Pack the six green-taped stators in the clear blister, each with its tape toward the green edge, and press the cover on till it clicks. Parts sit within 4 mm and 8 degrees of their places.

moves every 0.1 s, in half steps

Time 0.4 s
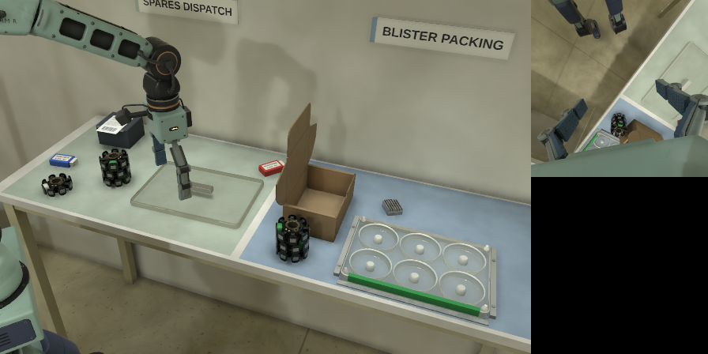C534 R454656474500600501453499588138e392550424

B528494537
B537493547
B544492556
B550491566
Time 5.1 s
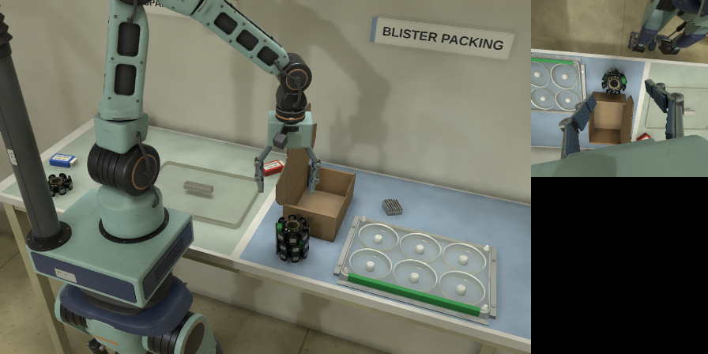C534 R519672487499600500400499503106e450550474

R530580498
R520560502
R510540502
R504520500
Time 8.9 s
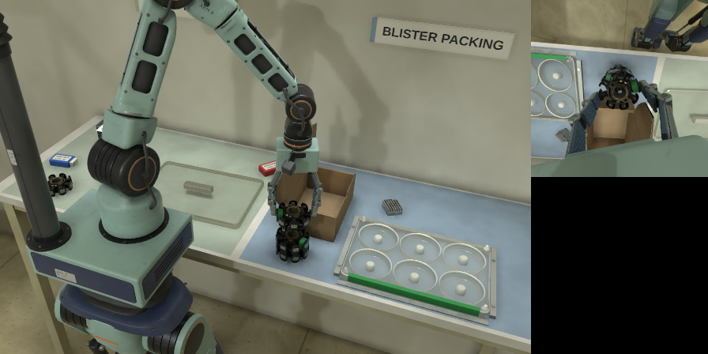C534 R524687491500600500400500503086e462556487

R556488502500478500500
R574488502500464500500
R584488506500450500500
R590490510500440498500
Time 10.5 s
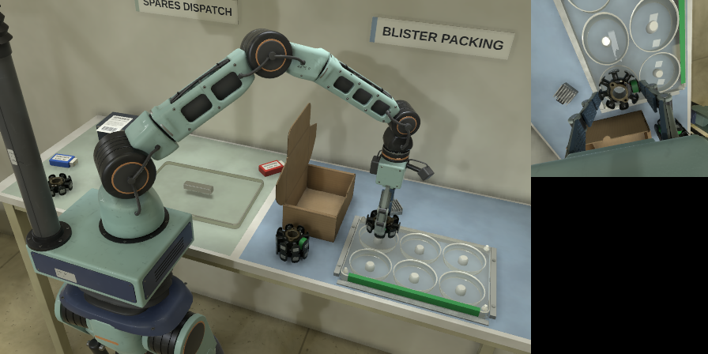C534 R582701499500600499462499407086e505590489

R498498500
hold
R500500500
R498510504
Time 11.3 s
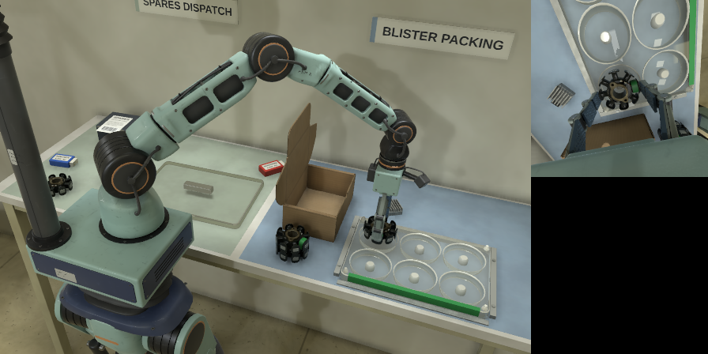C534 R581707500500600500463500407086e506593490

R498526500
R500522498
R500520500
R500510500
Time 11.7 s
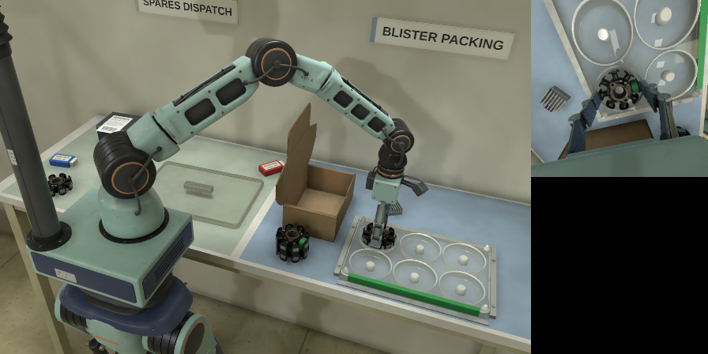C534 R581713500500600500463500407086e508596491

R500502500
hold
hold
R500502500500500500513
hold
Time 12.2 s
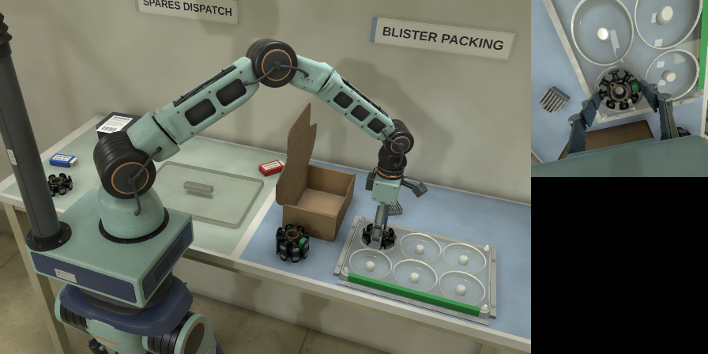C534 R581713500500600500463500407088e508596491

hold
hold
R496492500
R492476500500502500500
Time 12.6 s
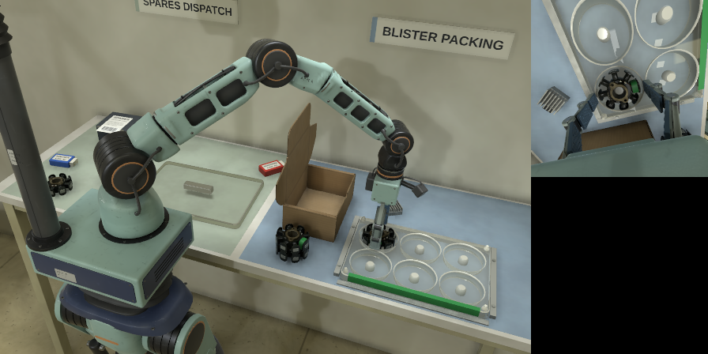C534 R581713500500600500463500407099e507595491

R480460496500510500500
R464448492500522500500
R442440488500536502507
R424440484500548504500
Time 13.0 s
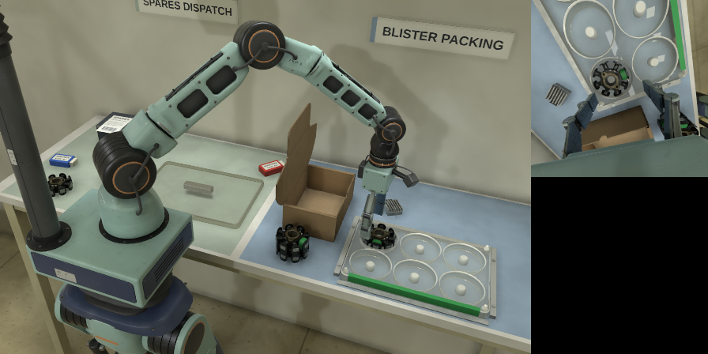C534 R573702498500600501449501414099e500584491

R414442482502556506500
R408448482504558506500
R404454482504558506500e426436494
R402460482504560506500
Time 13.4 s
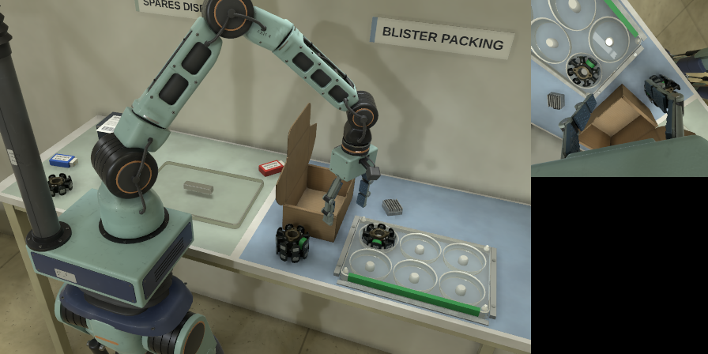C534 R553691494498600504418501443106e484569489

R400470482504558504500
R396486480504554504500
R404504482506544504500
R420522486506528504500
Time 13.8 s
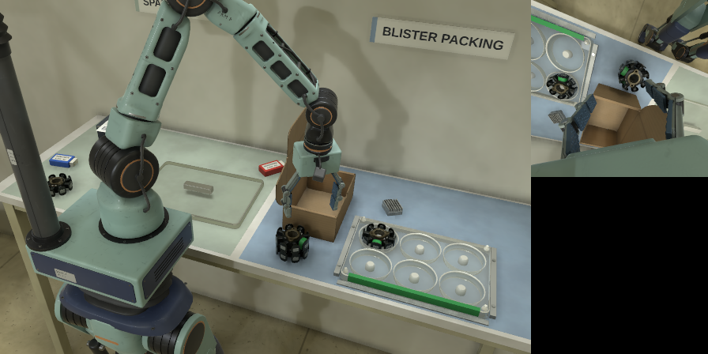C534 R531687490499600510402501480106e469558483

R444532490504510504500
R468534494506502504500
R486524498
R496512498
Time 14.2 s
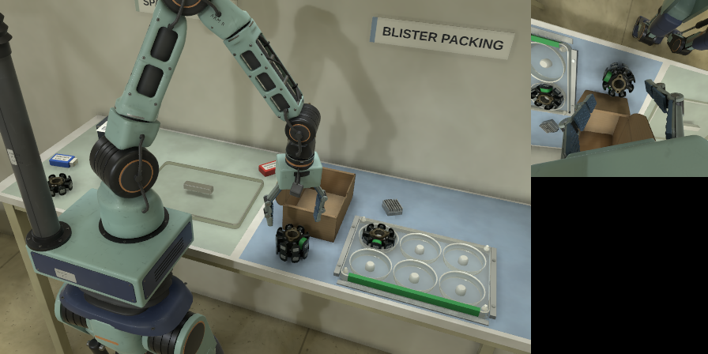C534 R523694488498599514401500485106e469557481

R498504500500500500500
R500500500
hold
R502508504
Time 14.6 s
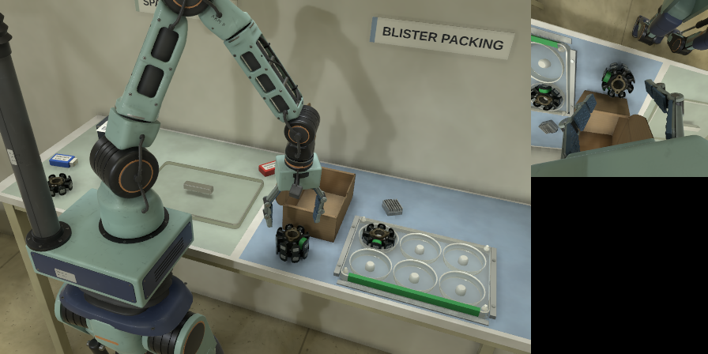C534 R523694488498599514401500485106e469557481

R500524508
R500538508
R500542504500502500500
R500540502
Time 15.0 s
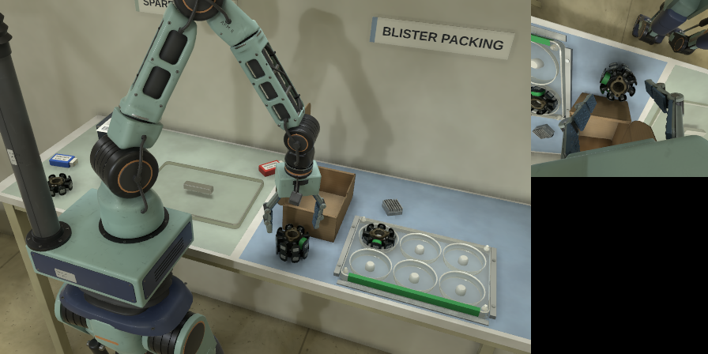C534 R523700490498599513401500485106e474560484

R500534500e524518512
R500522500
R500510500
hold
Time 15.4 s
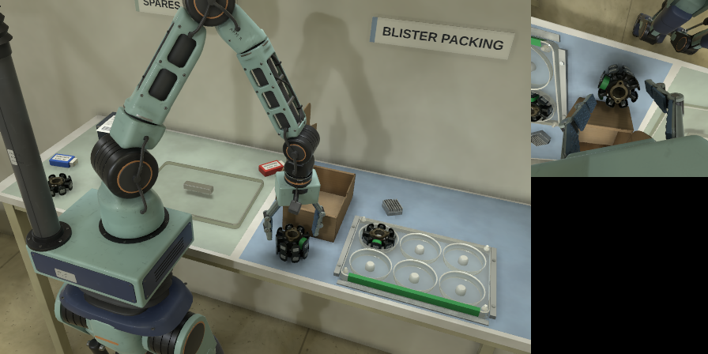C534 R523706490498599513401500486106e478563485

hold
R500500500500500500460
R500500500500500500460
R500500500500500500460
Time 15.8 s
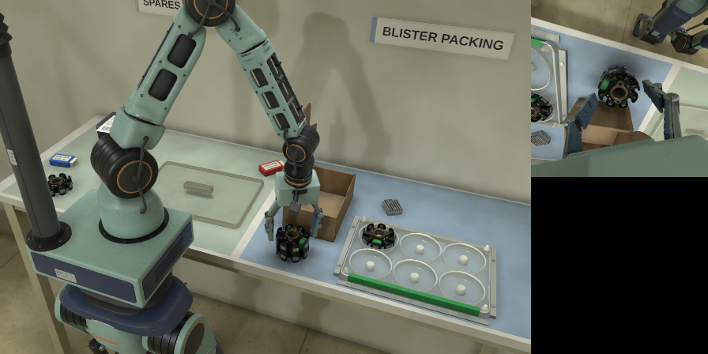C534 R523706490498599514401500486093e478563485

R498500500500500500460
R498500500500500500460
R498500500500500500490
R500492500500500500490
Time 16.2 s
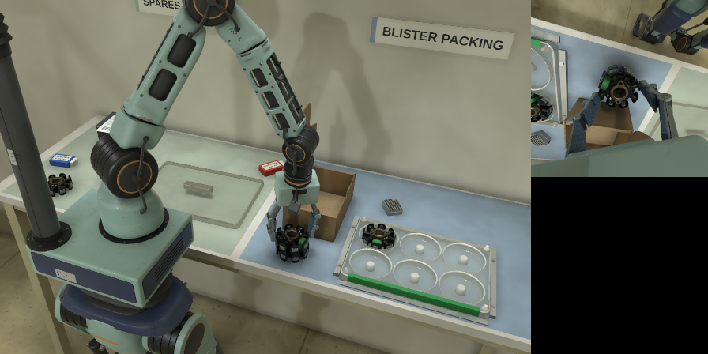C534 R523706490498599513401500486086e478563485

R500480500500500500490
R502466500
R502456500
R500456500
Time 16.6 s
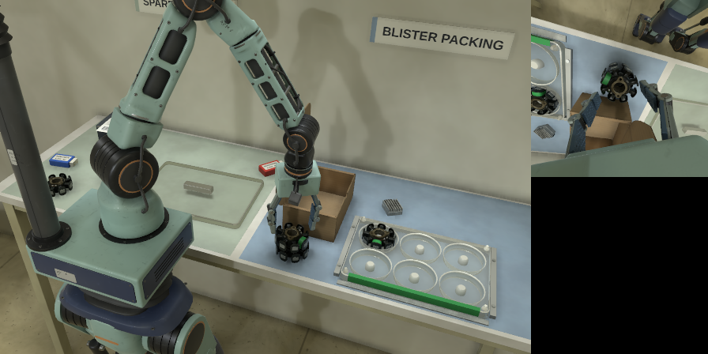C534 R523699490499599514401500486087e473560484

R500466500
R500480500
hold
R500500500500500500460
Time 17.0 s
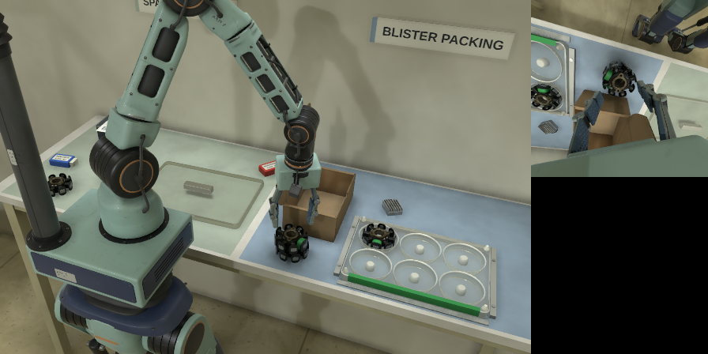C534 R523695490498599514401500486076e469558482

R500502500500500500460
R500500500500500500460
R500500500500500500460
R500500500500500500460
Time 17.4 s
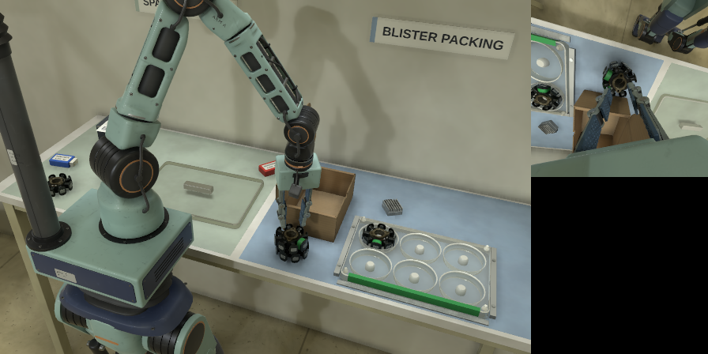C534 R523695490498599514401500486030e469558482

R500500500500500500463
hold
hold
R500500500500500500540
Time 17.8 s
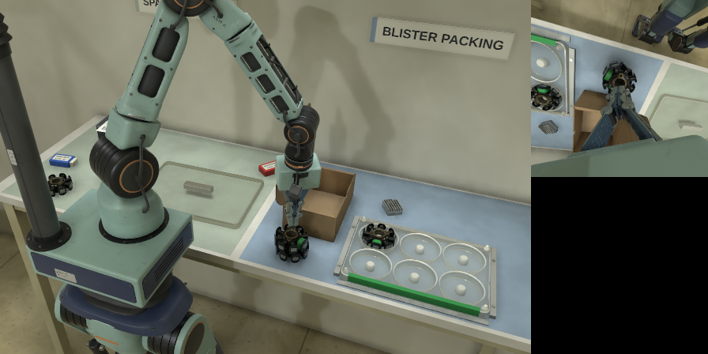C534 R523695490498599514401500486000e469558482

R500500500500500500540
R500500500500500500540
R500500500500500500540
R500500500500500500540
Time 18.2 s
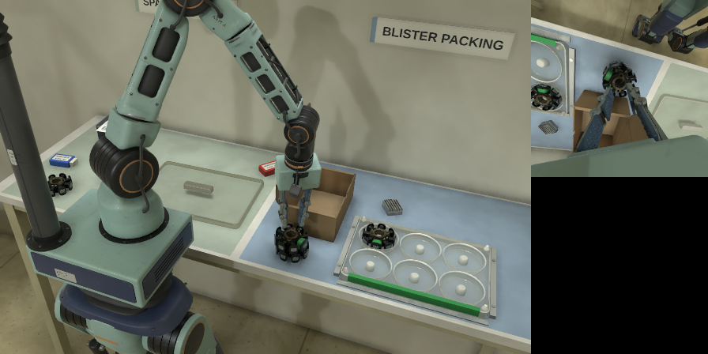C534 R523695490498599514401500486037e469558482

R500500500500500500540
R500500500500500500540
R500500500500500500540
R500500500500500500533
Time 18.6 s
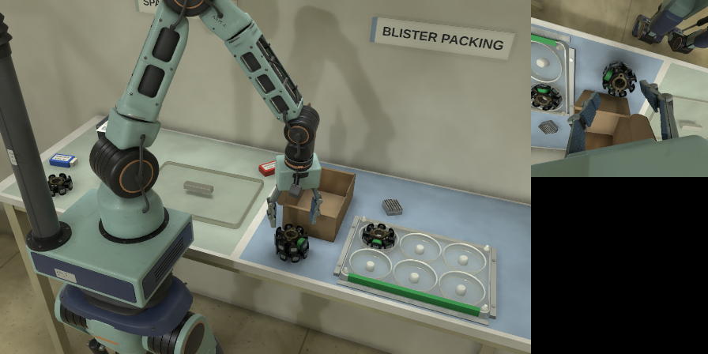C534 R523695490498599514401500486088e469558482

hold
hold
hold
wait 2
R496516500500502500500
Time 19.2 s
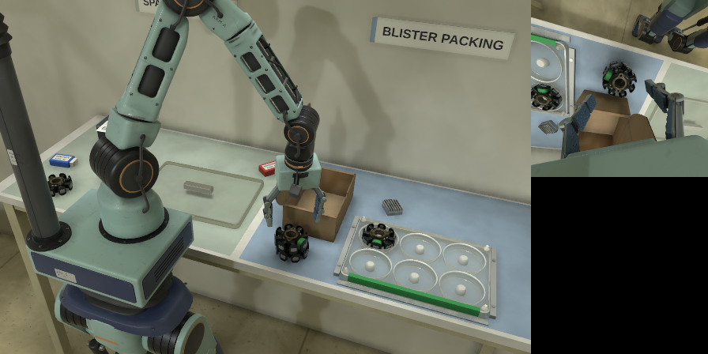C534 R523695490498599514401500486106e469558482

R494532500500506500500
R496540500500506500500
R498538498500504500500
R500534500
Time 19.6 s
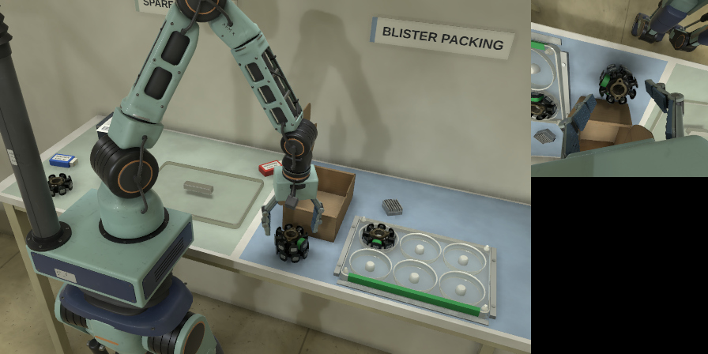C534 R522703490499599514401500490106e474561484

R500528500
R500514500
hold
hold
